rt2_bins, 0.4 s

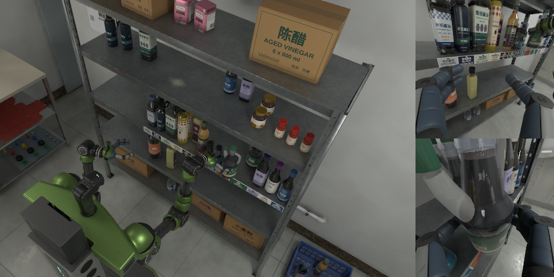R 701 -308 1060, 59 -73 -34, -78 -63 0, 75, tips 0 -45 145, 12 47 146, -12 47 147. L 507 236 977, 84 -53 -8, -53 -85 -1, 74, tips 0 46 146, 12 -45 147, -12 -45 147. Base. Camera -318 -715 2442, 59 32 -74, 55 -83 8

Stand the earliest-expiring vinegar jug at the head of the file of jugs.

0 155 101 128 128 128 128 134 128 128 128 128 128 128 128 128 128 128 128 128 128 128 128 104 128 128 128 128 128 128 128 128 128 128 128 128
